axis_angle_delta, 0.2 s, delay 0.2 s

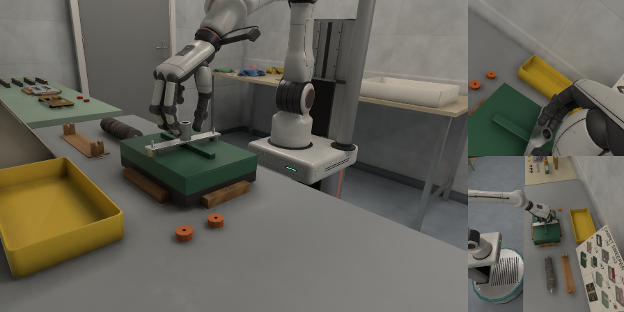R 605 95 947, 2 3 -100, 100 -1 2, 40, tips 21 36 176, 33 97 178, 8 97 177, -14 58 89, -31 56 80. Camera 1016 686 1145, -65 -67 -35, -73 68 4

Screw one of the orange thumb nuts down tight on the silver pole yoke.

position: 2.5 3.6 4.3; rotation: -0.05 0.00 1.00 3.5; gripper: 4.0; thumb: 0.0 0.0 0.0; index: 0.0 0.0 0.0; middle: 0.0 0.0 0.0; ring: 0.0 0.0 0.3; little: 0.0 0.0 0.3
